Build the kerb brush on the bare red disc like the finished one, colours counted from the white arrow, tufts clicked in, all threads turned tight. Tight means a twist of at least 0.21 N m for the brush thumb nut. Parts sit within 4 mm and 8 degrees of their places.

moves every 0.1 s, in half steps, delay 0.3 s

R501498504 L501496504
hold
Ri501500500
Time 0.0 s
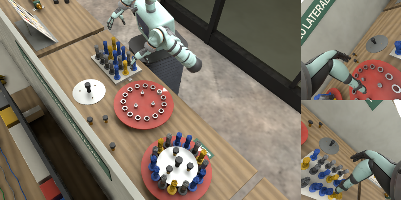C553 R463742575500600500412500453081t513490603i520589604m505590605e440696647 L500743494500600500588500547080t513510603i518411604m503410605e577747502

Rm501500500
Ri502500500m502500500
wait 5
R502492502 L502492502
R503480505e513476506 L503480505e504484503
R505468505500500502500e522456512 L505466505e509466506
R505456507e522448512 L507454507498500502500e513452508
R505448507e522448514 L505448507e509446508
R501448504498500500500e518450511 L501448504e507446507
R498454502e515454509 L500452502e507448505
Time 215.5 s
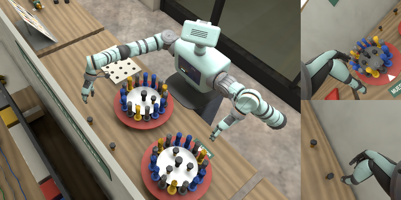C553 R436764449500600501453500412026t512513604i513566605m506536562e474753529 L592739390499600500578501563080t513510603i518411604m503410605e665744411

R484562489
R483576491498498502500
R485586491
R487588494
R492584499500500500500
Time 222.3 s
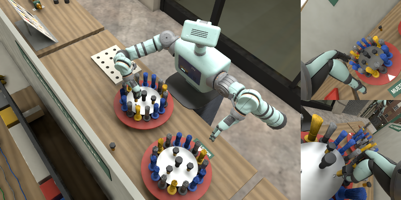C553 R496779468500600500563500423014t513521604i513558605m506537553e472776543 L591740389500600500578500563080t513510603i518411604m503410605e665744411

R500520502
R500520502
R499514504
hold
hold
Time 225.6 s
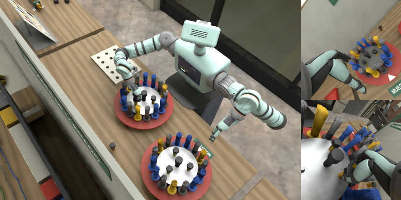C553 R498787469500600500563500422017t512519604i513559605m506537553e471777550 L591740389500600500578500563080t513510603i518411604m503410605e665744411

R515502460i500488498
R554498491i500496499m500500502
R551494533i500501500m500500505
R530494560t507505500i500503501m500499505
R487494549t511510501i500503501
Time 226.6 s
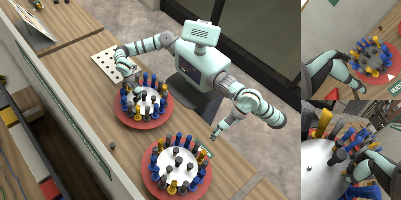C553 R496787472500600500564500423019t514519605i514565606m506537558e470776553 L592739390499600500578501563080t513510603i518411604m503410605e665744411

R553494536i499500500m500500501
R532494562i500501500
R489494549t511510500
R449498513t504505500
R448500471t501502500
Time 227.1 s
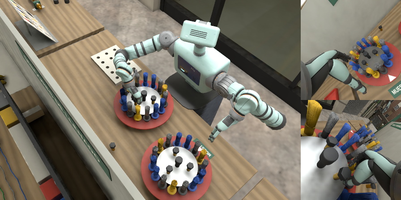C553 R498788466500600500563501423025t504510604i513560605m506536561e472776547 L590740389500600500578500563080t513510603i518411604m503410605e665744411

R469500444t499500500
R514502458t499499500i499491499e510506455
R552498491i499497500m499500501
R553494536
R532494562
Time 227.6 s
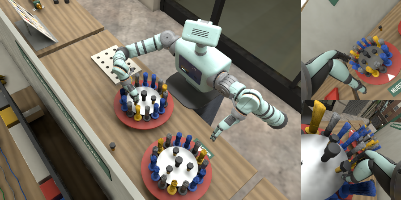C553 R492787466501600500563500423018t513519605i513563605m506536561e471775547 L592740389500600500578500563080t513510603i518411604m503410605e665743411

R489494549t511510500
R449496515t505505500
R448500471t501502500
R470502442t499500500i499495499
R514502458i500491499
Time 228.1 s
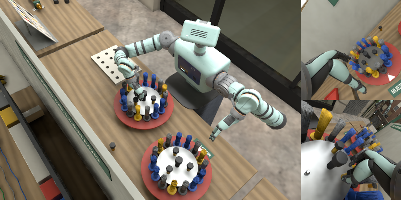C553 R498787472500600500563500423019t512517605i512560605m505536562e471776552 L592739390499600500578501563080t513510603i518411604m503410605e665744411

R552498493i500497500e507510481
R553494536i500499500
R532494562t506504500
R489494549t512509501
R449496513t505505500
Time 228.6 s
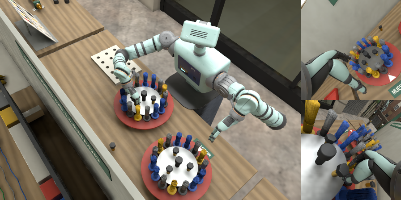C553 R496788464500600501563501422021t507515604i513560605m505536562e472776545 L590740389500600500578500563080t513510603i518411604m503410605e665744411

R448500471t501501500
R470500442
R514502458t499499500i499491499
R554498493e507510481
R553494536i500499500
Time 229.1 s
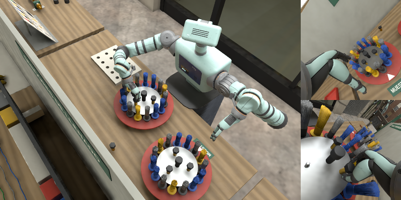C553 R494787469500600500564500423021t514519605i514568606m505536562e471776550 L592739390499600500578501563080t513510603i518411604m503410605e665744411

R532494562
R489494549t511510500
R449496513t504505500
R448500471t501501500
R470500442t499500500
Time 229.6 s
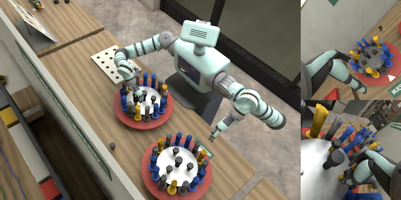C553 R500788470500600500563500423022t510514605i513560605m505536562e471777550 L591739389500600500578500563080t513510603i518411604m503410605e665744411

R514502458t499499500i499491499
R554498493
R553494536i500499500e499512518
R530494562t506505500e496514544
R489494549t511510500i500501500
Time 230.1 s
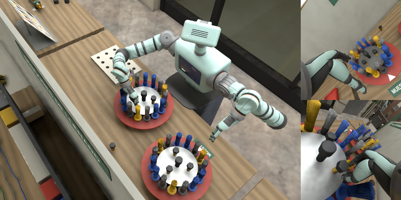C553 R495788463500600501563500423019t511517605i513560605m505536562e472775545 L591740389500600500578500563080t513510603i518411604m503410605e665744411

R449496513
R448500471t501501500
R469500444t499499500i499495499
R516500458i499490499
R552498491i499496500
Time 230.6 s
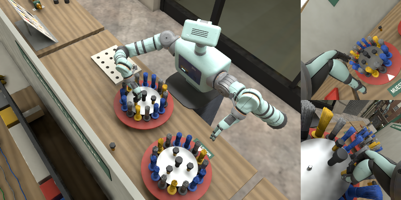C553 R496787472500600500564500423020t514519604i514565606m505536562e471777552 L592739390499600500578501563080t513510603i518411604m503410605e665744411

R544494528i500499500
R522494551
R511496539t510508500
R503496515t506507500
Rt502502500
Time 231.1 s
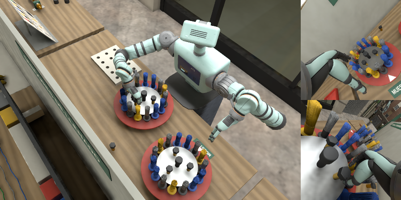C553 R498788467500600500563500423024t506512604i513560605m505536562e471776549 L591740389500600500578500563080t513510603i518411604m503410605e665744411

Rt499500500
hold
hold
R478496512e501508506
R455498512
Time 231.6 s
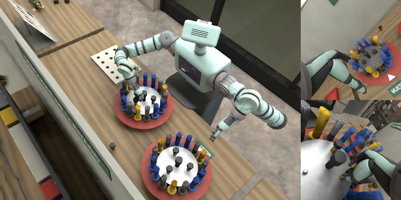C553 R499788470500600500563500423017t514519604i513560605m505536562e471776551 L591740389500600500578500563080t513510603i518411604m503410605e665744411

R459500481
R474500451
R517500460i499490499
R555498489i499497500
R553494534
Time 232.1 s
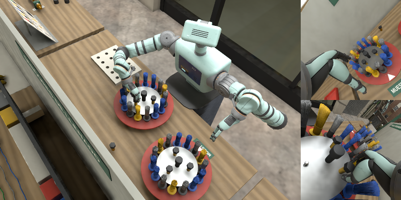C553 R493787469500600500563500423021t513518604i513568606m505536562e471777550 L592739389499600500578501563080t513510603i518411604m503410605e665744411

R530494560t506505500i500501500
R487496549t511510500
R449496515
R450500471t501501500e505502474
R470500442
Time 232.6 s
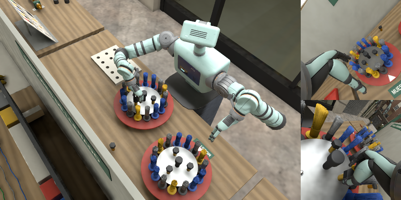C553 R500788470500600500563500423022t510514604i512560605m505536562e471776550 L591740389500600500578500563080t513510603i518411604m503410605e665744411

R514500458i499490499
R554498493i500497500
R553494536t499500500
R532494562t506505500
R489494549t511510500
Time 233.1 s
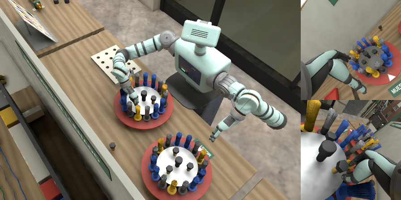C553 R494788464501600501563500423018t513518604i513561605m505536562e472776545 L591740389500600500578500563080t513510603i518411604m503410605e665744411

R449496513t505505500
R448500471t501501500e505502474
R469502444t499499500
R514502458i499491499
R552498491i500497500
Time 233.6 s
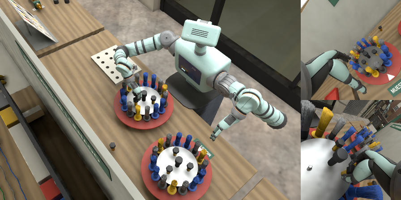C553 R496787472500600500564500423019t514519604i514565606m505536562e471776553 L592739390499600500578501563080t513510603i518411604m503410605e665744411

R553494534i500499500
R532494562
R489494549t511510501
R449496513t504505500
R448500471t501502500e505502474
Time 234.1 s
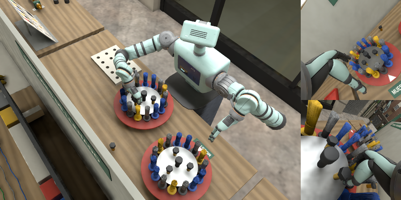C553 R498788466500600500563500423026t504510604i513560605m505536562e472776547 L590740389500600500578500563080t513510603i518411604m503410605e665744411

R469502444t499500500
R514502458i499491499
R554498491i499497500
R553494536i500499500
R532494562
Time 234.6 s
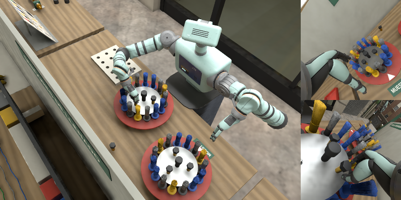C553 R492788466501600500563500423018t513519605i513563606m505536562e472776547 L592740389499600500578500563080t513510603i518411604m503410605e665743411

R489494549t512509500
R449496513
R448500471t501501500
R469500444e508500445
R514502458i499491499
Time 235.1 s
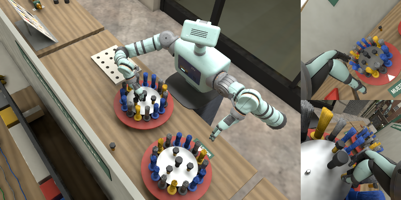C553 R498788472500600500563500423019t512517605i513560605m505536562e471777552 L592739390499600500578501563080t513510603i518411604m503410605e665744411

R552498491t499500500i499497500
R553494536i499500500
R532494562
R489494549t511510500
R449496515t504505500
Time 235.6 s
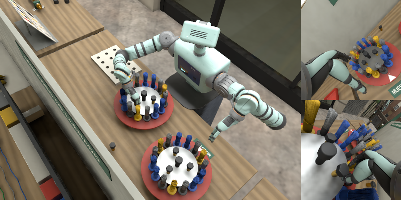C553 R496789464500600501563501422022t508514605i513560605m505536562e472776545 L590740389500600500578500563080t513510603i518411604m503410605e665744411

R450500471t501501500
R470500442i499494499
R514500458t499499500i500490499e510504455
R554498493i500497500
R553494536
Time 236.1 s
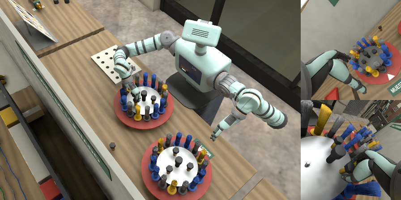C553 R493788468500600500564500423019t513519605i513565606m505536562e471776547 L592739389499600500578501563080t513510603i518411604m503410605e665744411

R530494562t506504500
R489496549t511510500
R449498513t505505500
R448500471t501501500
R469500444
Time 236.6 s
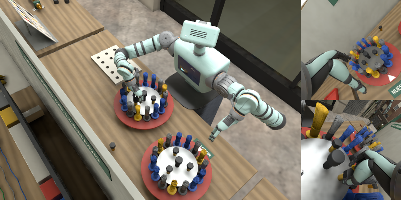C553 R499788471500600500563500423020t511516605i513561606m505536562e471777552 L591739390499600500578501563080t513510603i518411604m503410605e665744411

R508502455i497491499e510504453
R549500488i499497499
R544494528
R522494549t505502500i500504500
R501494531t510504500
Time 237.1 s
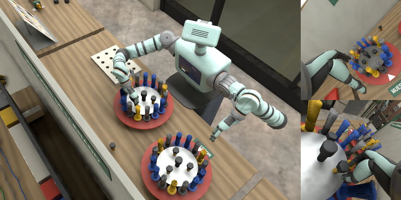C553 R495789463500600501563500423020t512515605i513561606m505536562e472777545 L590740389500600500578500563080t513510603i518411604m503410605e665744411

R486496501t507503500
R483500491t501501500
R491500494t499500500
hold
hold
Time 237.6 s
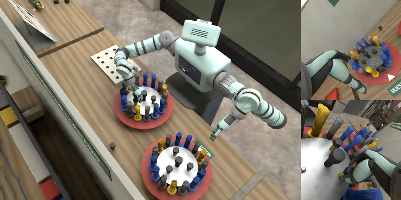C553 R497788469500600500563500423023t514515604i513564605m505536562e471777549 L592739390499600500578501563080t513510603i518411604m503410605e665744411

hold
hold
R500498502500522500500
R500498502500544500500
R499496504498552500500e498502520
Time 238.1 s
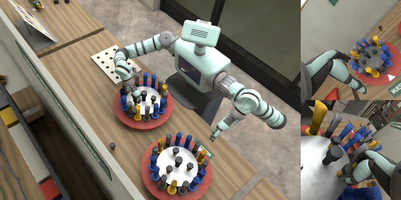C553 R496788468500600500563500422023t513515604i513564605m505536562e471777549 L591739389500600500578500563080t513510603i518411604m503410605e665744411

R501496504498548500500
R502496502500528500500
R502498502500510500500
hold
R500498502t500503500i500497500
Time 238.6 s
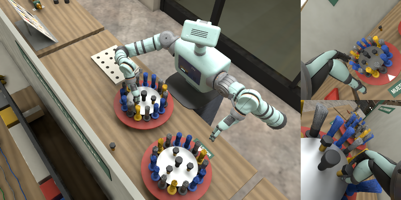C553 R496788468500600500532500405023t513515604i513564605m505536562e471776553 L591739389500600500578500563080t513510603i518411604m503410605e665744411

Rt500508500i500492500
Rt500509500i500490500
Rt500508498i500492498m500500499
Rt501519494i502483494m501500497
Rt503530488i505472488
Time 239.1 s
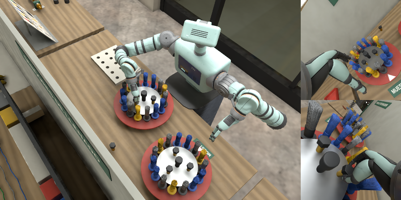C553 R496788468500600500528500404019t513518604i513561605m505536562e471776553 L591740389500600500578500563080t513510603i518411604m503410605e665744411

Rt503532487i505471487m500500497
Rt503534486i506470486m500500497
Rt503533486
Ri506469486m500500497
R502496502500502500500
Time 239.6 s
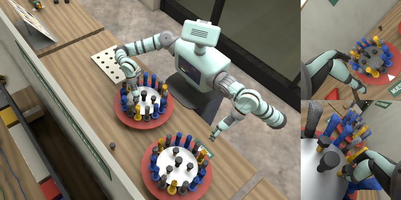C553 R496789468500600500528500404013t513521604i513557605m505537559e471776553 L591739389500600500578500563080t513510603i518411604m503410605e665744411

R502496502500516500500
R502496502500532500500m500500498
R502496502500538500500t502527490i504476490m500500498
R500496502500538500500t503521494i503482494m500500498
R500496502498538500500t505524492i500478492m500501498
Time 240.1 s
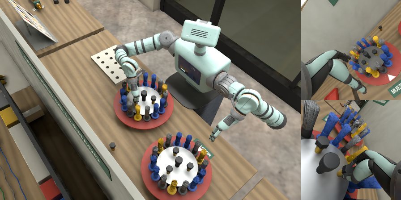C553 R496788468500600500516500401013t511521604i512556605m505537555e470774554 L591739389500600500578500563080t513510603i518411604m503410605e665744411

R504496503500540500500t506527490i497475489e497488491
R502496502500540502500t509530488i502472488
R498496502500540502500t513533486i504470486
R497496504500540500500t515533486
R497496504500540500500
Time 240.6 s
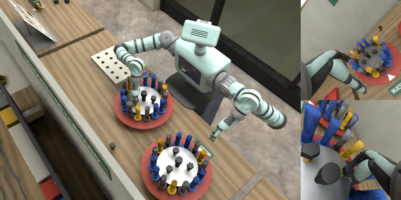C553 R497788468500600500479500402012t505522603i515555605m505538552e469770553 L592740389499600500578500563080t513510603i518411604m503410605e665744411

R497496504500540500500t517533485
R497496506500542500500
R499496506500542500500t520534485
R499496506502538500500
R497496506502530500500
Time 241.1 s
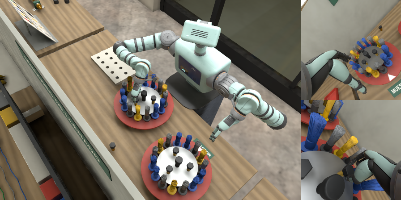C553 R496789467501600499449500414011t503522603i516555605m505538552e468764550 L591740389500600500578500563080t513510603i518411604m503410605e665744411

R499496506502522502500t522534484
R499496506500516502500
R499496506500516500500t523534484e502492486
R499496506502516498500
R499496506502516500500
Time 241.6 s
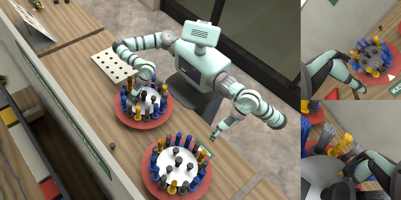C553 R496789467500600499428499431011t503523603i516555605m505538552e469756544 L591740389500600500578500563080t513510603i518411604m503410605e665744411

R501496504502516500500t522534483i503471485
R501496504500516500500
R501496504500514500500
R501496504500514500500i504472487
R501496504500516500500
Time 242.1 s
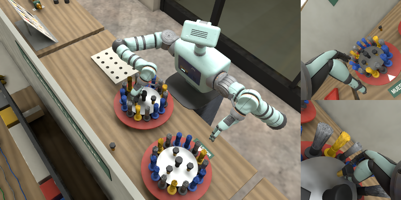C553 R496789468500600500420500440012t507522604i515556605m505538552e469753542 L591740389500600500578500563080t513510603i518411604m503410605e665744411

R501496504500518500500
R501496504500528500500
R501496504500536500500
R502496502502530500500
R502496502500522500500
